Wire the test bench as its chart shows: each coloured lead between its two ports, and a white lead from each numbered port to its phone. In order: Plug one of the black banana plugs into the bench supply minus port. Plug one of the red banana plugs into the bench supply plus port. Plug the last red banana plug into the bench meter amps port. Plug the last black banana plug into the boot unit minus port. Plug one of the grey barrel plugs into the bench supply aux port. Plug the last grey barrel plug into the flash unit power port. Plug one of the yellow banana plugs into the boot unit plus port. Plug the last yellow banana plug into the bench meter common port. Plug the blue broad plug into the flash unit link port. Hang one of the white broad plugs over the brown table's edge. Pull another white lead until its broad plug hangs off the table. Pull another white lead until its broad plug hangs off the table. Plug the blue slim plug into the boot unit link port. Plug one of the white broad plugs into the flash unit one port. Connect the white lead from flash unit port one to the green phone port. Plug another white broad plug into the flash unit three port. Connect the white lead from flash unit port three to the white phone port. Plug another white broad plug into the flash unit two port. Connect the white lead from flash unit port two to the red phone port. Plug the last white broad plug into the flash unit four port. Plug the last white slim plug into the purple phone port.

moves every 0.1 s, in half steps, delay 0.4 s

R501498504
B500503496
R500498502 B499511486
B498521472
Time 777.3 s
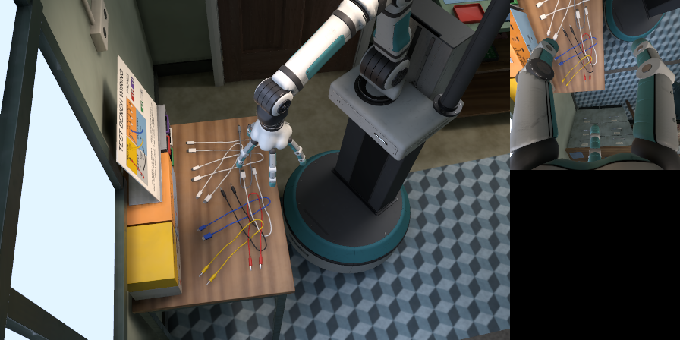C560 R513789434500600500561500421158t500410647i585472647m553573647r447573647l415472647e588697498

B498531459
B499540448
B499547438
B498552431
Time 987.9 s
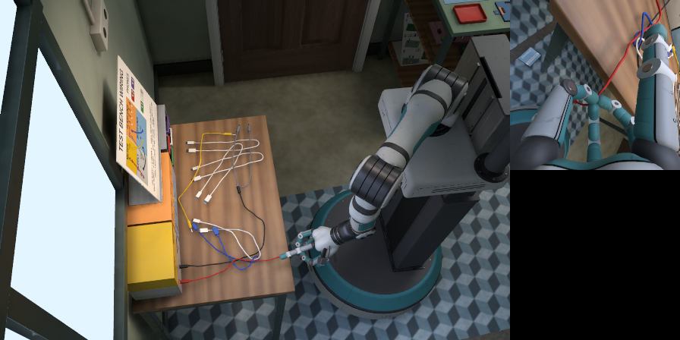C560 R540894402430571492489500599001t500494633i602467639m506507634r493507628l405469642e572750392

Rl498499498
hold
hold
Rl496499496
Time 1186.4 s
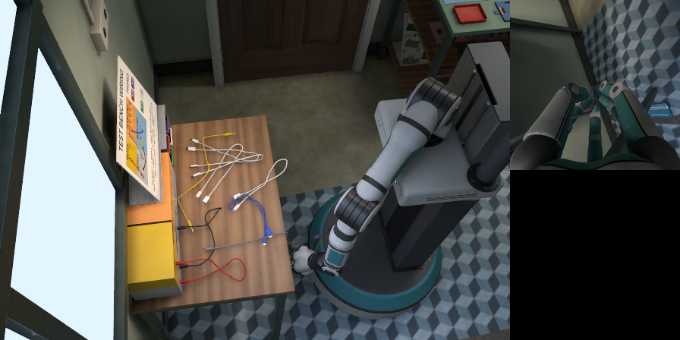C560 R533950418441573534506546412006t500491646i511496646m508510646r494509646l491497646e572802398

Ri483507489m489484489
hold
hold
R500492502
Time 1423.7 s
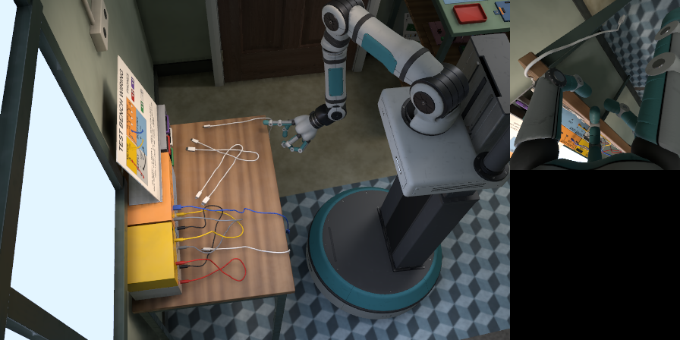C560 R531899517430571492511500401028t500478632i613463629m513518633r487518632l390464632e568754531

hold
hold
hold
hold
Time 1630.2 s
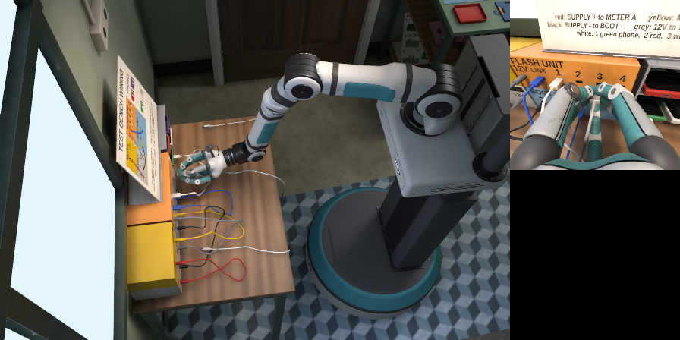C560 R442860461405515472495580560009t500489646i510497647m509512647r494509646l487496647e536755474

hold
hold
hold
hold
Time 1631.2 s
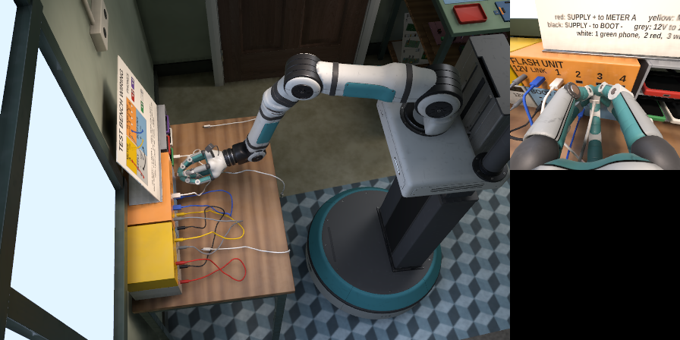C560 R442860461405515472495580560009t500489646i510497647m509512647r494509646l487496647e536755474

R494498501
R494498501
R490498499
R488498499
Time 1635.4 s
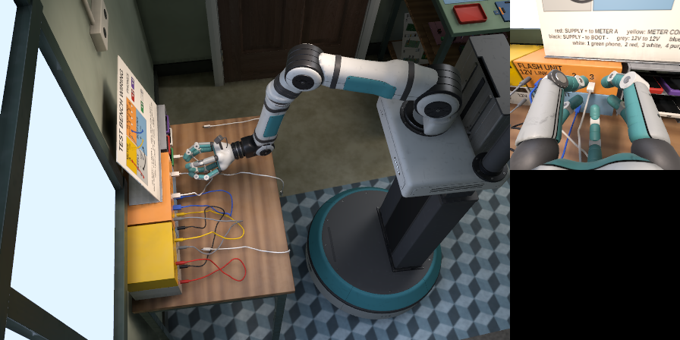C560 R452853468404516475498580559051t500466646i531490646m519527646r480527646l469490646e538745479

R577492514552486490500
R583516500575476497500
R583528494585468500500
R582530492585466500500
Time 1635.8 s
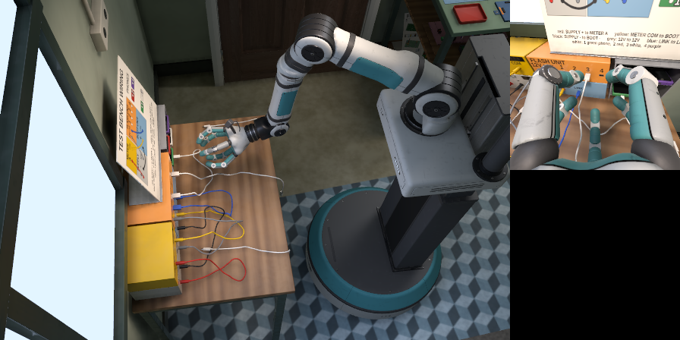C560 R466845475408531476507574567065t500459646i539487646m524533647r477533646l461488646e545726484

R580528492583462500500
R578530490581460500500
R578532492581456498500
R580532490583452496500
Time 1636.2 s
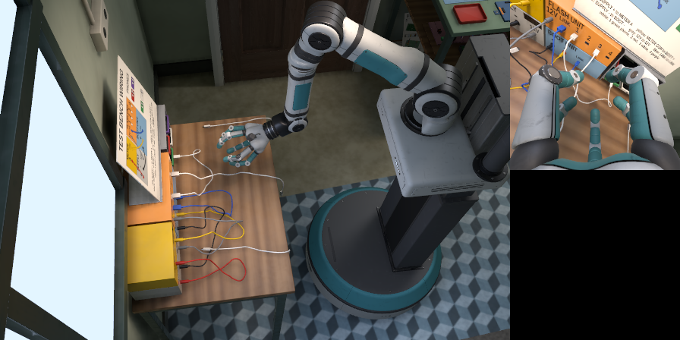C560 R484851474413545480490523597066t500459646i539487646m524533647r477533646l461488646e547721485

R582530492581448496500
R582532492579446496500
R580532492575444493500
R578532490573442493500
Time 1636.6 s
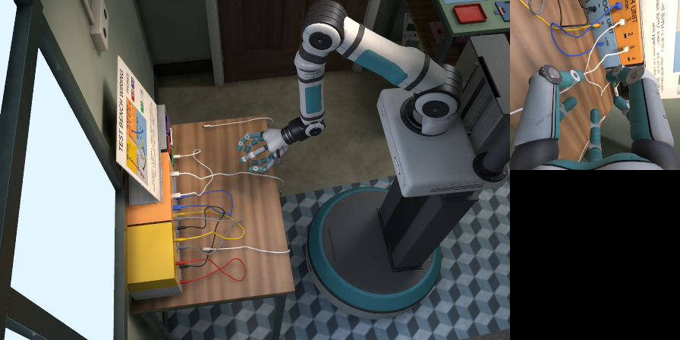C560 R501858472419557484458465584066t500459646i539487646m524533647r476533646l461488646e547721484

R578530492573438493500
R580530492572436491500
R578534492568434490500
R572542491566430490500
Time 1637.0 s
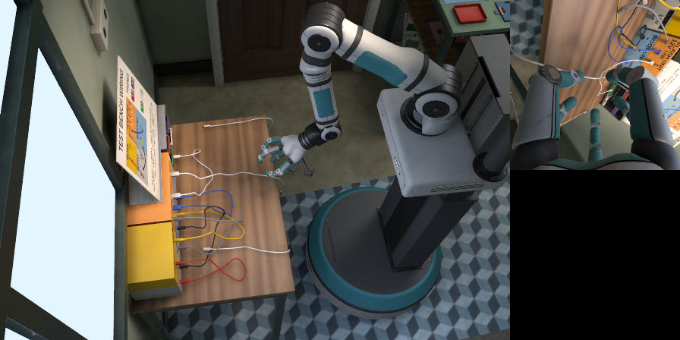C560 R517865471427567487434435537066t500459646i539487646m524533647r476533646l461488646e546722484

R561550494562430492500t500502500i498501500m498498500r500499500l502500500
R545558497551436492500t500501500i499501500m499499500l501500500
R526564501543446493500t500505498i493503498m495494498r504494498l507502498
R512568501535454496500t500501500i499500500m499499500r500499500l501500500
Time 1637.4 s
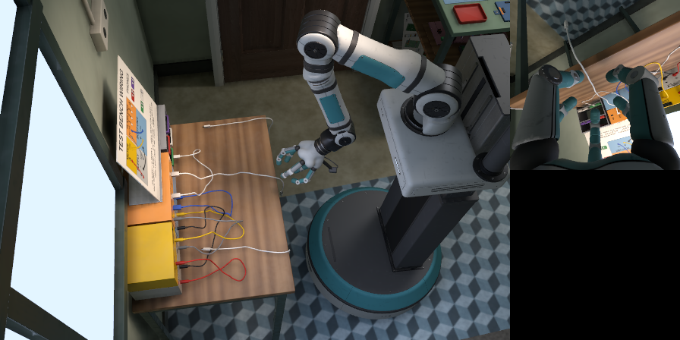C560 R536874469437578492432440458066t500459646i539487646m524533647r476533646l461488646e543729482

R502568500530458500500t500501500i498500500m499498500r501499500l501500500
R498568502528462501500t500505499i493502498m496494498r504495498l506502498
R498564504524466501500t500500501i500500501m500500501r500500501l500500501
R498552504518474500500t500502499i497501499m498497499r502497499l504501499
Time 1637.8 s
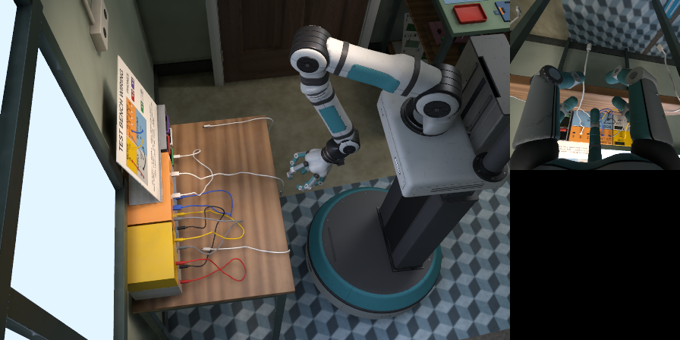C560 R542888469444582493457464417058t500463645i535489645m521529646r478530645l465489645e539743482

R500534502512482499500t500498502i504499502m502504502r498503502l497499502
R502516500506492501500t500499501m502503501
R500504500502498500500m502503501
R502498500
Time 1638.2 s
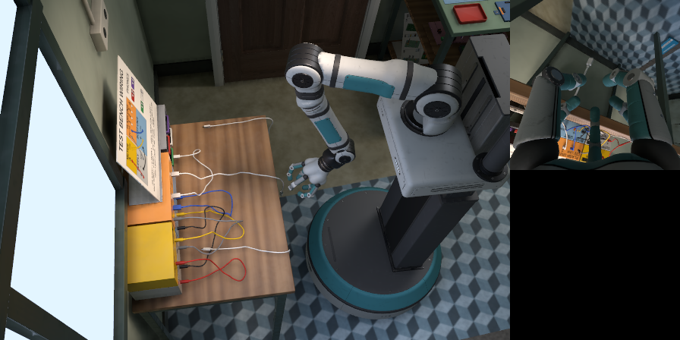C560 R541901469444583494479479404054t500464646i532489645m520527646r479528645l467489645e538754482

hold
hold
hold
hold
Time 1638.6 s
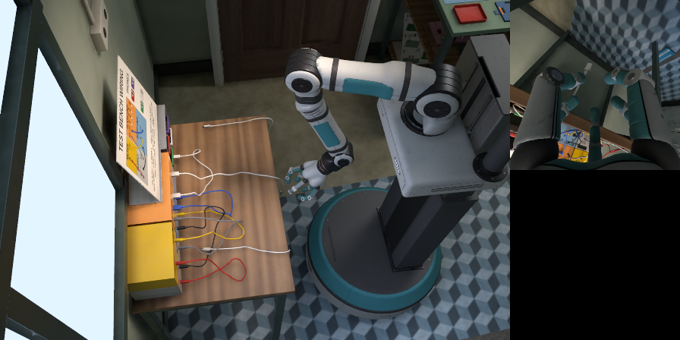C560 R541904469445583494485483403059t500463647i535488647m522530647r478530647l465489647e538758482

R512492501t500503500i497501500m498498500r501498500l503501500
R520486504t500506500i495502500m497496500r503496500l505502500
R521488513496494501500i495502500m497496500
R518496520492486503500t500506500i494502500m497495500r503496500l505502500
R508512529489474505500t500505500i495502500m497495500r503496500l505501500
R496526536489464509500r503496500l504501500
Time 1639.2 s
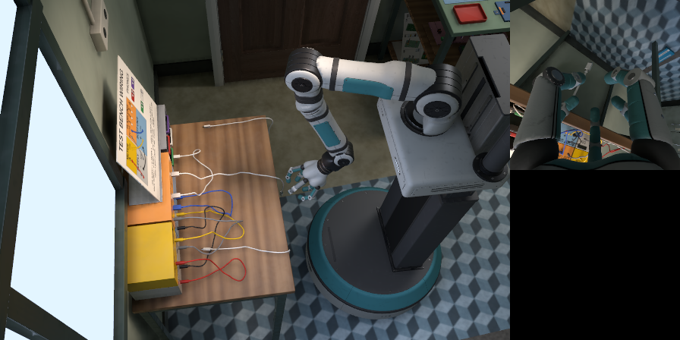C560 R543903470445583494485483403057t500464647i534489647m521530647r478530647l466489647e538758483

R491532541494450513500t500504498i495501498m497496498r503496498l505501498
R489532541502442516500t500500499i499500500m499499500r501498500l502501500
R482534532508446517500t500499500
R471534521508458513500r500500501
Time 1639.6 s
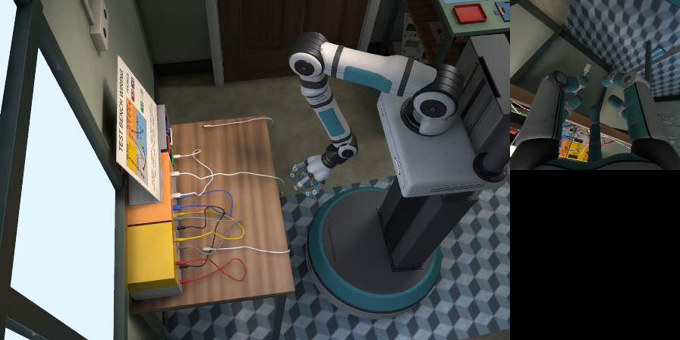C560 R545904474444581482499477403044t500472647i528491647m518524647r482525647l471491647e547760507

R471526508505476507500
R474516501
R486508498
hold
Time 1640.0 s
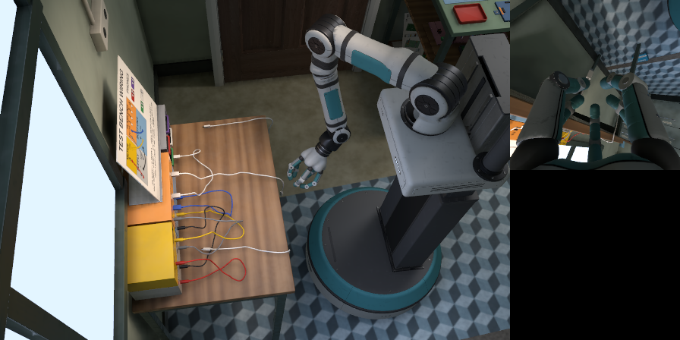C560 R542911480446576463535480408040t500473646i526491647m516523646r483523646l474492646e557765520

hold
hold
hold
R495504495500500498500
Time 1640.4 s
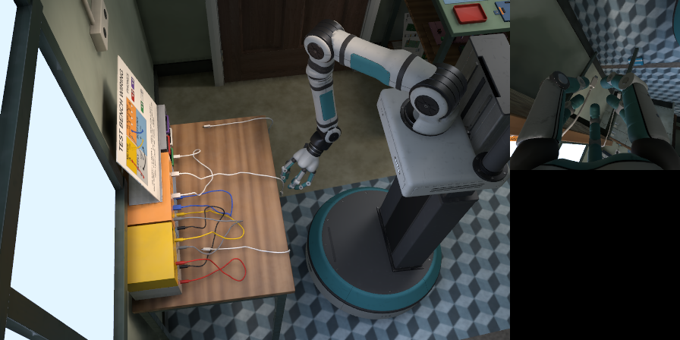C560 R536915481448575459545483412040t500472647i527491647m516523647r484522647l474492647e556768518

R487510488
R484516484502500498500
R480518479504500497500
R478520479504500497500
R478520479
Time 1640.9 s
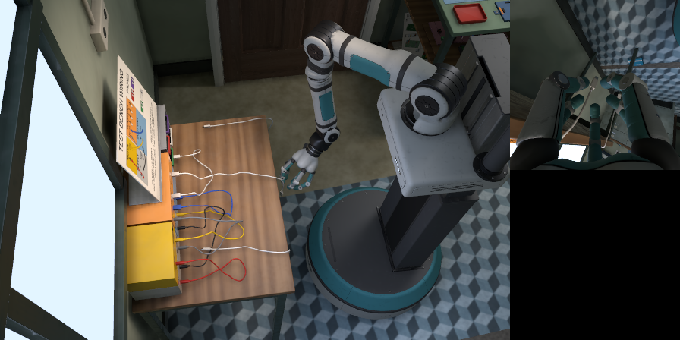C560 R535916480449575459545483412040t500472647i527491647m516523647r484522647l474492647e554769516

R484516484502500498500
R487510488
R495506491502500498500
hold
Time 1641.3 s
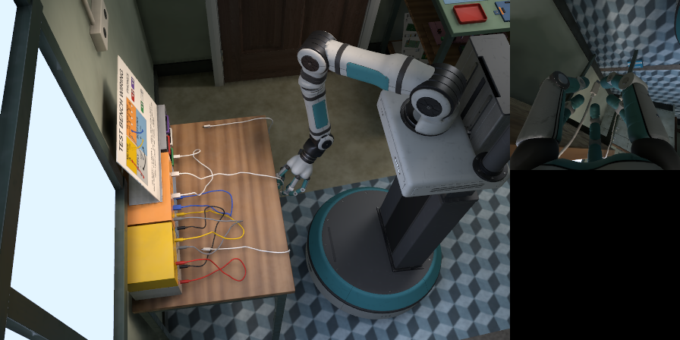C560 R531921476450578461544484412040t500472647i527491647m516523647r484522647l474492647e550771510

hold
hold
hold
Rt500503500i496501500m498497500r502497500l504501500
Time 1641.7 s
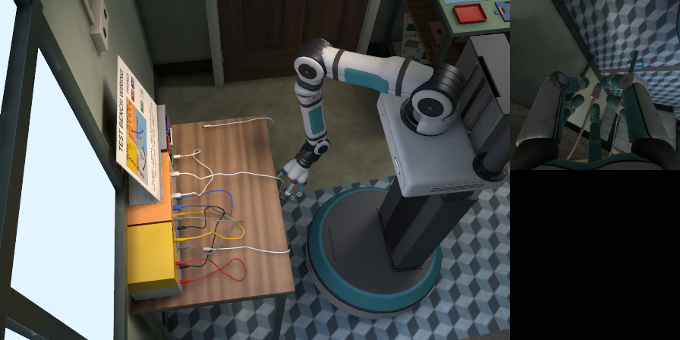C560 R529923474451579462544485411040t500472647i527491647m516523647r484522647l474492647e547773504

Rt500505500i494502500m497495500r503496500l505501500
Rt500505500r503496500l505502500
Rt500505500i494502500m497495500r503496500l505502500
Rt500505500i494502500m496495500r503496500l505502500
Rt500505500i494502500r503496500l506502500
Rt500505500i494502500m496495500r503496500l506502500
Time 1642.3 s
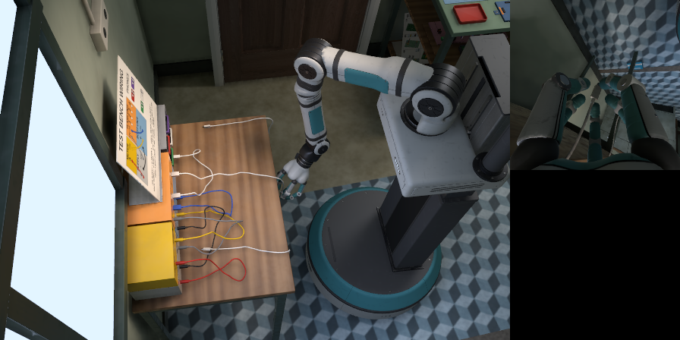C560 R529923474451579462544485411034t500475647i523492647m515520647r485520647l477493647e547773504

Rt500505500i494502500m496495500r503495500l506502500
Rt500505500i494502499m496495499r503495500l506502499
Rt500505500i493502499m496495499r504495499l506502499
Rt500505500i494502499m496495499r504495499l506502499
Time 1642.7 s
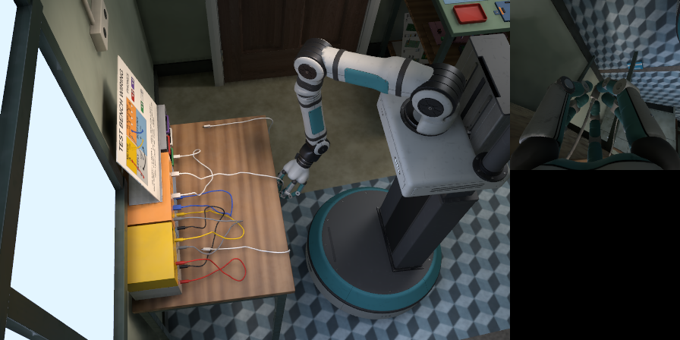C560 R529923474451579462544485411021t500482647i516495647m511515647r489515647l484495647e547773504

Rt500500499i499500499m500499499r504495499l501500499
Rt500505497i492503495m496493495r504494496l507502496
Rt500510494i486505491m492487491r508489492l514504491
Rt500514492i481507487m488484488r511486488l518506488
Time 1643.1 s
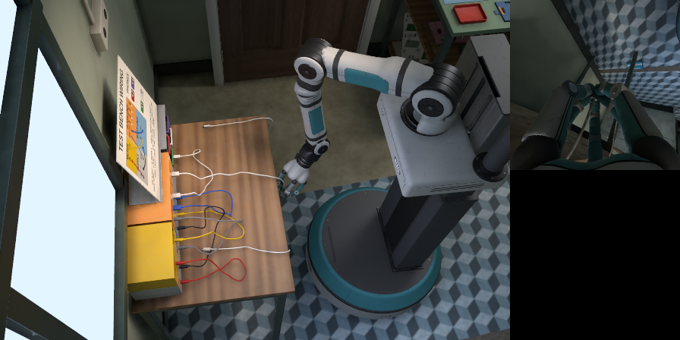C560 R529923474451579462544485411012t500486647i511496648m507511647r492511647l488496647e547773504

Rr510486489
hold
Ri482506488m490484489r509487490
Rt500511494i485505490m492486490r508489492l513505492
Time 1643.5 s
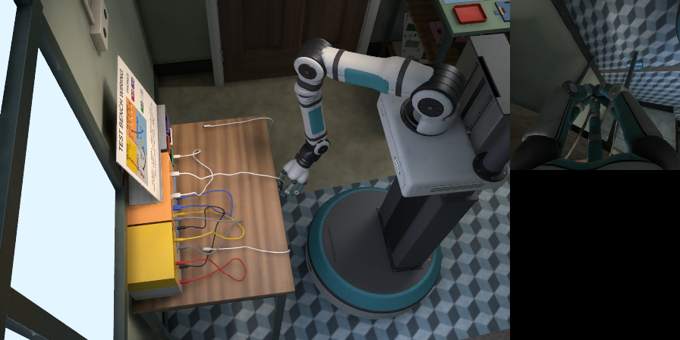C560 R529923474451579462544485411008t500487646i510496647m507510647r493509646l490497646e547773504

Rt500509495i487504492m493488492r506492494l510504494
hold
hold
Rr506491493
hold
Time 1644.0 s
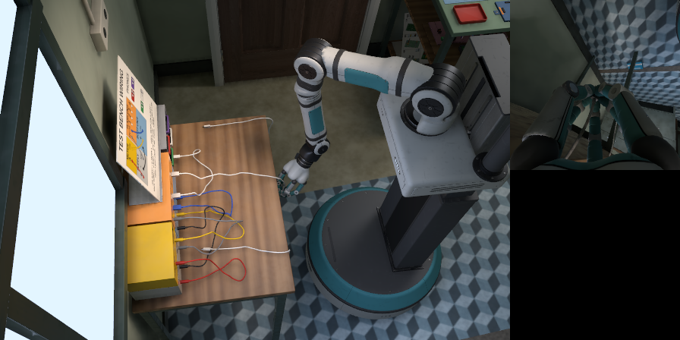C560 R529923474451579462544485411008t500488646i510497646m506510646r494509646l491497646e547773504

hold
R508486501
R516470502
R526444503496506498500
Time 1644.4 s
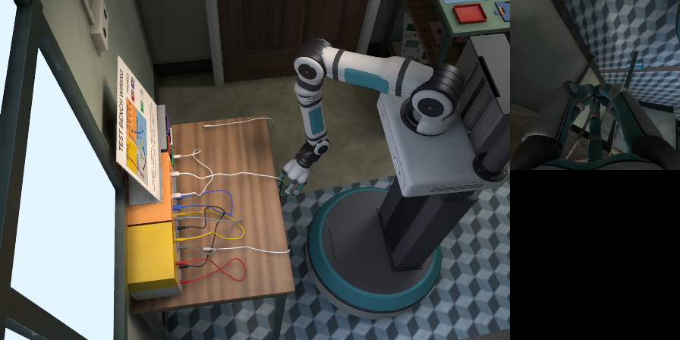C560 R529923474451579462544485411008t500487646i510497647m506510646r493509646l490497646e547773504

R530418504493512495500
R522396503483528488500m493487491l511504493
R506384501472546482500t500511494i485505490m491486490r509488491l514505491
R492380501464560479500t500512493i483506489m490485489r510487490l516505490
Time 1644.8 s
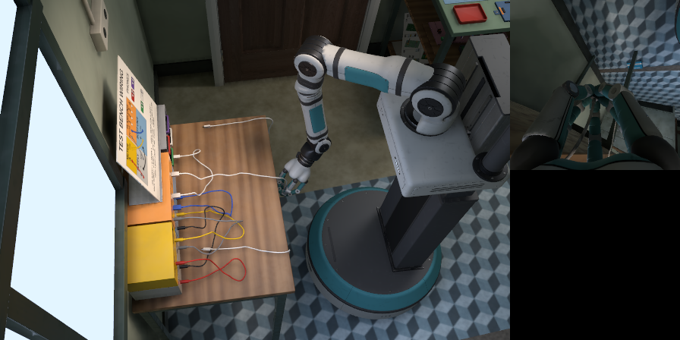C560 R531919474451579462544485411008t500487646i510497647m506510646r493509646l490497646e548767507

R481386506460566479500t500513493i482506488m489484488r510486489l517505489
R459412519456574480500
R436442532452580484500
R420466540447580487500
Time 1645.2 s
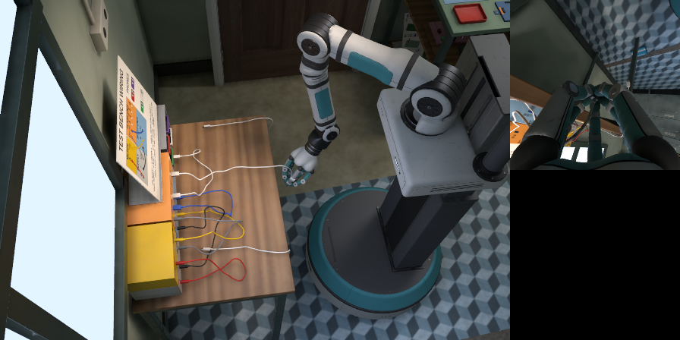C560 R534899475450579464523471407008t500487646i510497646m506510646r493509646l491497646e549750508

R414478544445578491500
R414482546442578493500
R415482548440576495500
R416482546438572496500
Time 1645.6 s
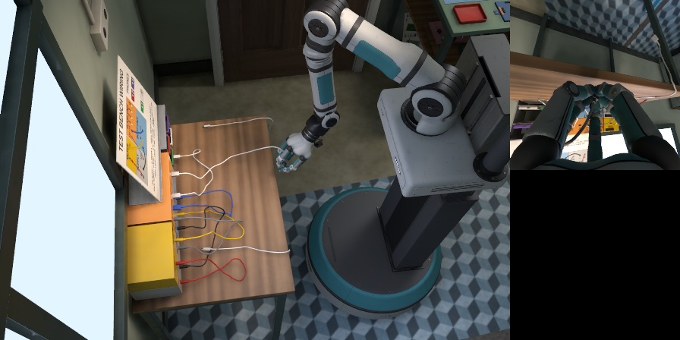C560 R525880479443576468468444424007t500488646i510497646m506510646r494509645l491497646e551731505

R414482546434570498500
R414482546432568500500
R414482546429566501500
R416484546425562505500
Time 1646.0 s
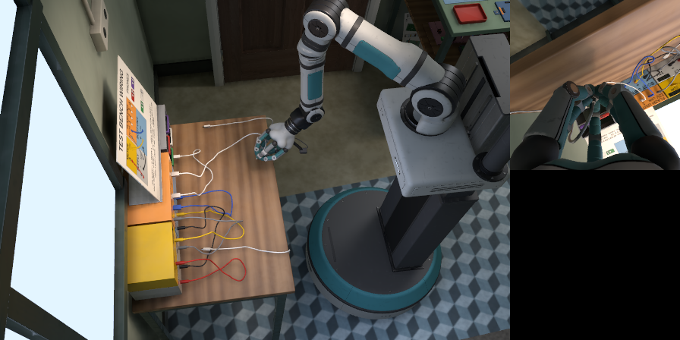C560 R503875490429566475433426492007t500488646i510497646m506510646r494509645l491497646e550732504

R416482546423558506500
R416482546420556508500
R414484546420552510500
R414490542422544510500
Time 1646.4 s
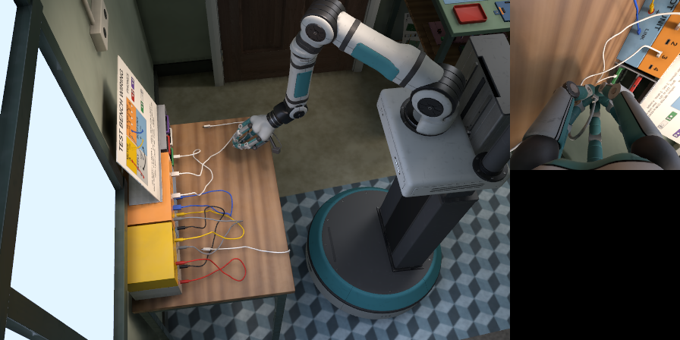C560 R483871500419556482446441560007t500488646i510497646m506510646r494509645l491497646e549737504

R417498536430536509500
R428512525449526508500
R440524513469516506500
R449532502486508502500
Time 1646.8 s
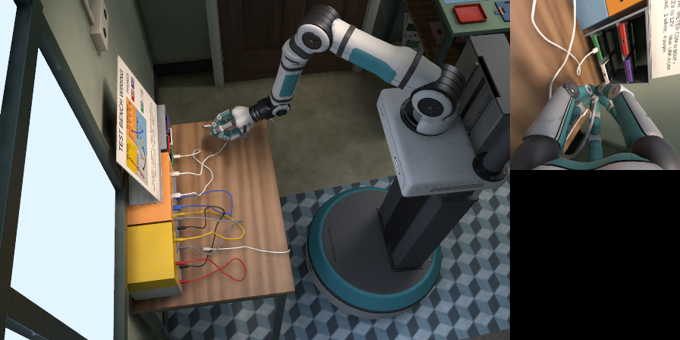C560 R466868509411543486477482596007t500488646i510497646m506510646r494509645l491497646e547743504

R454538496494502501500
R456542495
R460540495502502500500
R470530494
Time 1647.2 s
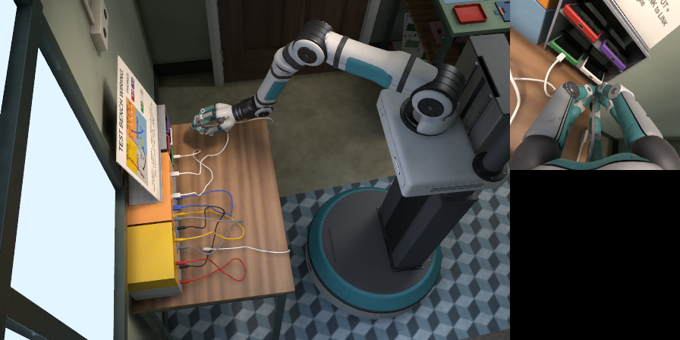C560 R449870515406533489496521598007t500488646i510497646m506510646r494509645l491497646e545756503

R482520496502500502500
R494510499t500511494i485505490m491486490r508489492l513505491
Rt500509495i487504492m493489492r507491494l511504493
hold
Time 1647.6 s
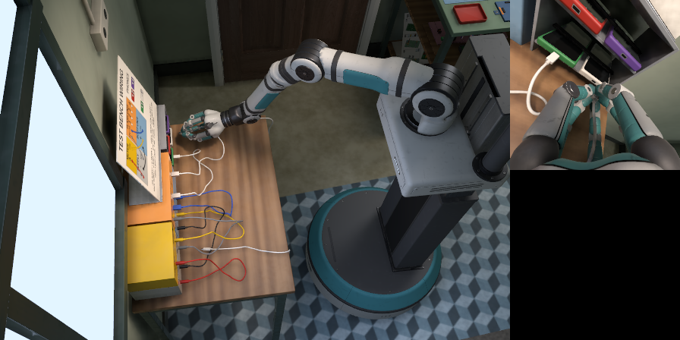C560 R439879514406532489497524597007t500488646i510497646m506510646r494509645l491497646e545771499

hold
Rr507490493
hold
hold
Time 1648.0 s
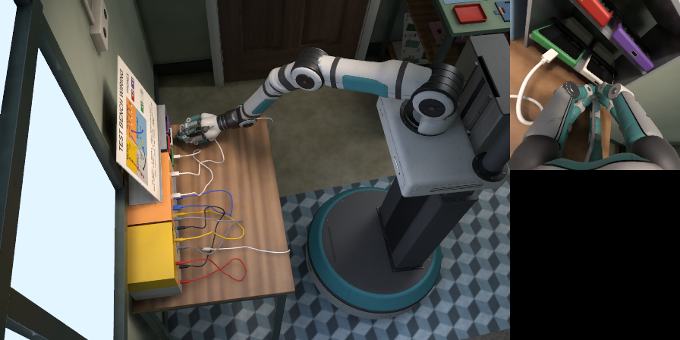C560 R436882514406531490497523597008t500488647i510497647m506510646r494509646l491497646e545776498

R496496498506498499500
R490496497510494497500
R488496497512492498500
R492498499512494498500
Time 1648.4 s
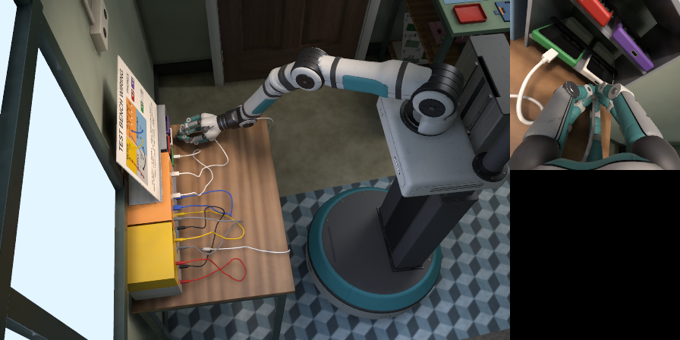C560 R436882514406532490497523597008t500488647i510497647m507510646r494509646l491497646e545776498

R492496499508496499500
R492496497
R492498497
R492500497t500510494i485505491m491487491r508489492l513504492
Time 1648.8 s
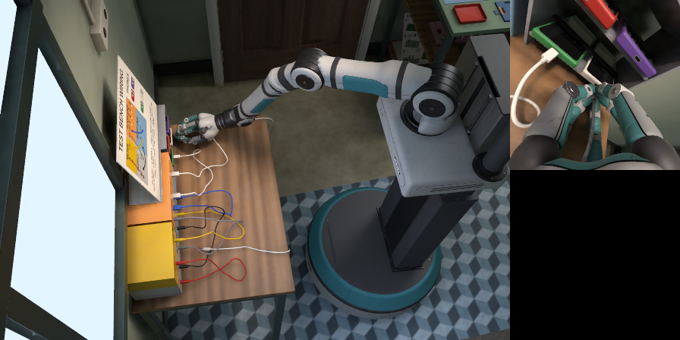C560 R434882513407534488493516598008t500488647i510497647m507510646r494509646l491497646e545776498

R490500497t500511493i484505489m490486490r509487490l514505491
R488502497t500512493i482506488m489484489r510486489l516505490
R488502497t500512493
Rm490484489
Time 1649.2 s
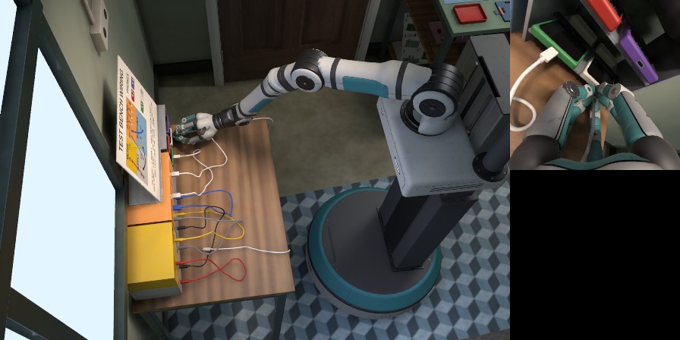C560 R433882514407535488492514599008t500488646i510497647m507510646r494509646l491497646e545777497

Rl516505489
hold
hold
R486500496
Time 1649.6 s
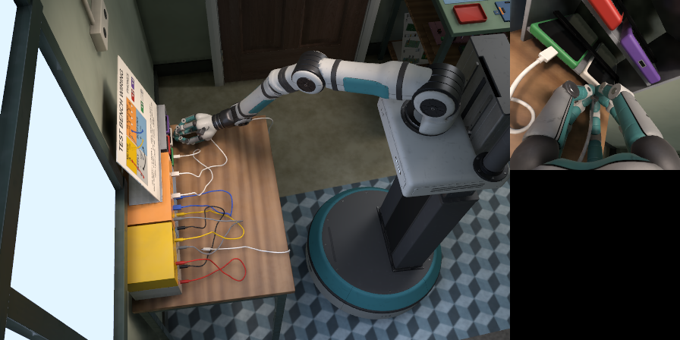C560 R432882513407534488492514599007t500488646i509497646m506510646r493509645l491497646e545778497

R482502496
hold
hold
hold
R496498498
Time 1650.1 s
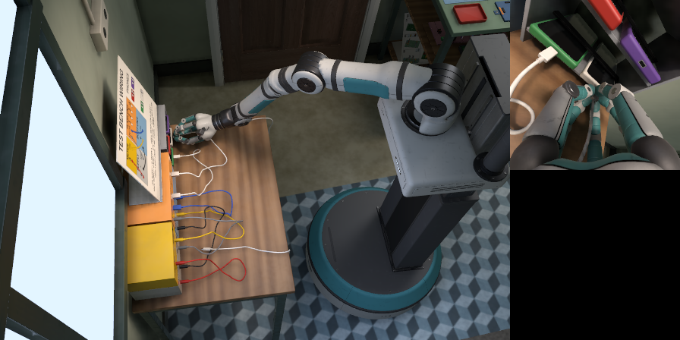C560 R432883513407534488492514599007t500488646i509497646m506510646r493508645l491497645e545779497

R502498498r510487490
Rt500507495i489503492m494490492r507492493l510503493
Rt500497498i502499497m501500497r500502498l498499498
Rt500491500i510496500m506507500r495508501l489497501
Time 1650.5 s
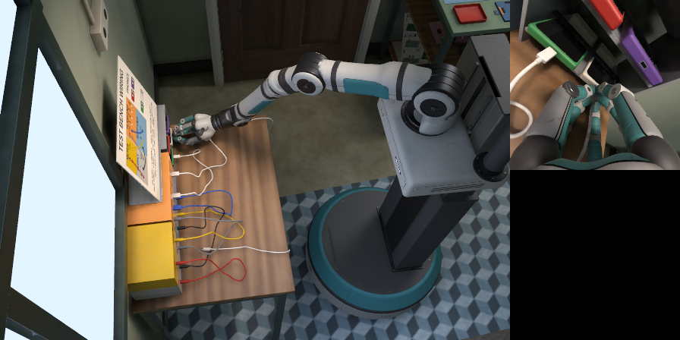C560 R431883513407534488492514599007t500488646i509497646m506510646r493509645l491497645e545780497

Rt500490501i512496501m507508501r494509501l488496501
Ri511496502m508508502r494509502l489497502
Rt500497501i505498501m504504501r497504501
Ri501500501m501501501l494499502
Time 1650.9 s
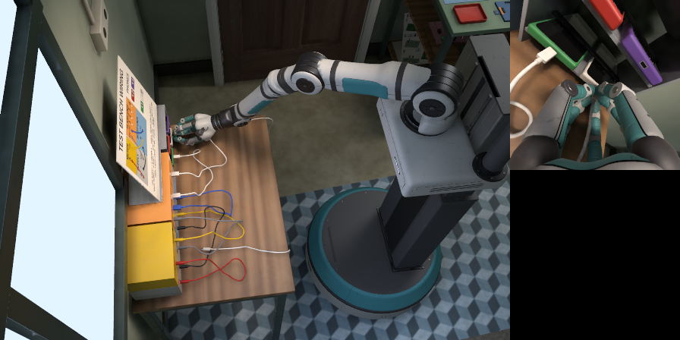C560 R431883513407534488492514599010t500486645i511497645m507511645r492510645l489496645e545779497

R506502499t500498500i502500500m501501500r499502500l492498501
R514500500t500495500i505499500m502504500r497504500l488497501
R524494501l487497501
R540486503m502503500l488497501
